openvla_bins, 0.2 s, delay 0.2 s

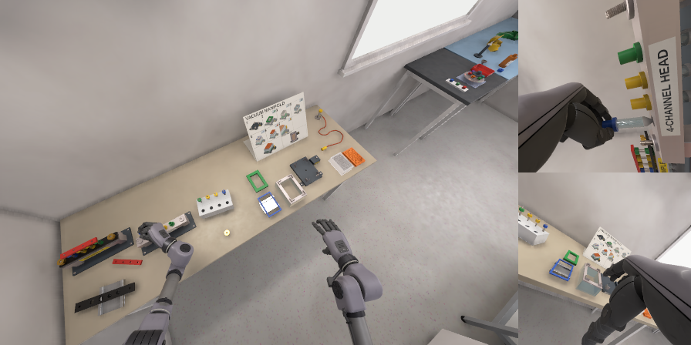R 255 269 717, -9 15 98, -25 -96 12, 96, tips 15 -12 123, 26 105 124, 5 106 125, -16 106 122, -40 102 103. L -524 274 777, -98 17 13, 16 98 -10, 9, tips 15 -35 124, 22 -61 126, 5 -58 124, -12 -43 56, -28 -40 51. Base. Head 0 62. Camera 968, 0 -47 -88

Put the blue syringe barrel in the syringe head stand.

128 128 128 128 128 128 255 128 128 128 128 128 128 128 128 128 128 128 128 128 128 128 128 135 141 128 128 128 0 128 128 128 128 128 128 128 128 128 128 128 128 128 128 128 128 128 128 128 128
